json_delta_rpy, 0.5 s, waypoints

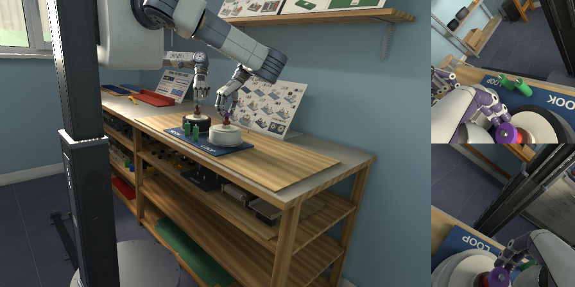R 433 -96 953, 1 0 -100, -99 13 -1, 24, tips 15 28 124, 24 67 126, 6 66 125, -10 42 56, -22 42 51. L 433 116 952, 0 1 -100, 57 82 1, 34, tips 16 -23 124, 24 -72 125, 6 -72 126, -10 -40 59, -22 -40 54. Base. Camera -333 -915 1208, 62 71 -33, 77 -64 5

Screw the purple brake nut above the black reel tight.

{"right": {"position": {"x": 0.8, "y": -1.0, "z": 0.4}, "rotation": {"roll": 0.1, "pitch": 0.0, "yaw": -0.1}, "grip": 0.09, "thumb": {"thumb_x": 2.0, "thumb_y": 6.8, "thumb_z": -2.0}, "index": {"index_x": 0.0, "index_y": -6.0, "index_z": -1.0}, "middle": {"middle_x": 0.0, "middle_y": -4.0, "middle_z": -1.0}, "ring": {"ring_x": -0.1, "ring_y": -0.5, "ring_z": 0.0}, "little": {"little_x": 0.4, "little_y": -0.1, "little_z": 0.3}}, "left": {"position": {"x": -1.8, "y": -1.4, "z": 0.2}, "rotation": {"roll": -0.5, "pitch": -0.2, "yaw": 62.2}, "grip": 0.38, "thumb": {"thumb_x": -0.7, "thumb_y": 1.6, "thumb_z": 0.0}, "index": {"index_x": -1.0, "index_y": -0.1, "index_z": 0.0}, "middle": {"middle_x": 0.0, "middle_y": -0.2, "middle_z": 0.0}, "ring": {"ring_x": 0.0, "ring_y": 0.0, "ring_z": 4.0}, "little": {"little_x": 0.8, "little_y": 1.0, "little_z": 5.5}}, "base": {"forward": -0.1, "left": -0.1, "turn_left": 0.0}}
